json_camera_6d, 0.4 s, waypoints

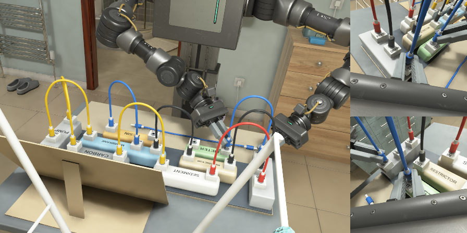R 153 71 942, 49 81 -31, -79 26 -56, 14. L 263 97 929, -81 57 -13, -47 -49 73, 13. Base. Camera 648, 9 -85 -53
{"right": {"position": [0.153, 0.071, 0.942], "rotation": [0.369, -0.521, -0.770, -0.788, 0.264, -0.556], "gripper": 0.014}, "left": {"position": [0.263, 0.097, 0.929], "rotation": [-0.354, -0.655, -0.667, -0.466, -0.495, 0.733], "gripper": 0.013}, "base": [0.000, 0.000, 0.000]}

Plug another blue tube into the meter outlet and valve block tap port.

{"right": {"position": [0.152, 0.086, 0.950], "rotation": [0.375, -0.506, -0.777, -0.791, 0.263, -0.553], "gripper": 0.000}, "left": {"position": [0.261, 0.111, 0.938], "rotation": [-0.367, -0.641, -0.674, -0.466, -0.500, 0.730], "gripper": 0.000}, "base": [0.000, 0.000, 0.000]}
